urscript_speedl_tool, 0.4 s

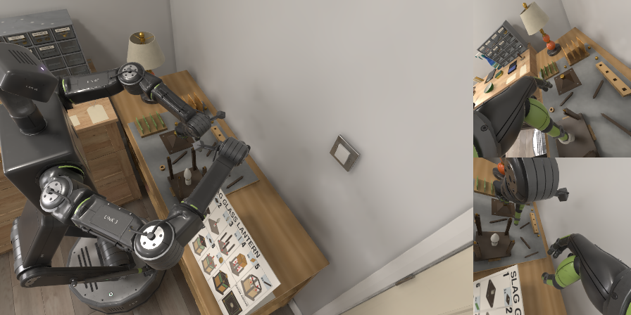R 41 787 593, -1 100 1, 18 -1 98, 41, tips 15 19 124, 24 75 126, 6 75 125, -10 41 65, -22 39 59. L -111 883 779, 4 100 6, 59 2 -81, 96, tips 15 12 123, 24 -106 124, 6 -105 125, -10 -40 66, -21 -39 60. Base. Camera 1130, 6 78 62, 100 -8 0

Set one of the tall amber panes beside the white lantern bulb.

speedl(in_tool([0.000, -0.001, 0.000, 0.00, 0.00, 0.00]), a=5) # right
rq_move(145) # right
set_thumb([0.000, 0.000, 0.000]) # right
set_index([0.000, 0.000, 0.000]) # right
set_middle([0.000, 0.000, 0.000]) # right
set_ring([0.000, 0.000, 0.000]) # right
set_little([0.000, 0.000, 0.000]) # right
speedl(in_tool([0.041, -0.113, 0.006, -0.02, 0.01, 0.53]), a=5) # left
rq_move(66) # left
set_thumb([0.000, -0.046, 0.003]) # left
set_index([0.000, 0.040, 0.002]) # left
set_middle([0.000, 0.037, 0.000]) # left
set_ring([0.000, 0.000, 0.000]) # left
set_little([0.000, 0.000, 0.000]) # left
set_base([0.000, 0.000, 0.000])
